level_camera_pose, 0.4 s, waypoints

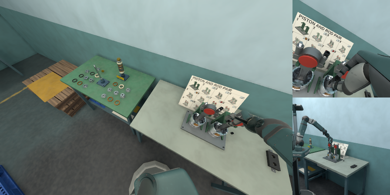R 467 520 200, -8 99 10, 76 -1 65, 4, tips 15 32 124, 16 58 126, 7 45 63. Base. Head 79 55. Camera 842, 0 82 57, 100 0 0
R617630300492599510576499565004t500500500i500500500m500500500 B500500500 E500500

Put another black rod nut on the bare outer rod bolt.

R604621324490599509564500577000t502517495i502483494
